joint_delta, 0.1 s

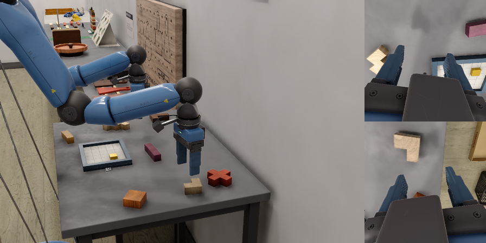R joints 21 22 84 0 -107 -30, 534 -391 110, 0 0 -100, 16 -99 0, 67. L joints -19 14 97 0 -111 3, 493 77 115, 0 0 -100, -27 -96 0, 69. Torso joints 736. Base. Camera 192 -1385 653, 29 89 -36, 95 -31 0

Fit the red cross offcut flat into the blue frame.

R467545399500556468474 L547435559501506338499 B500500500
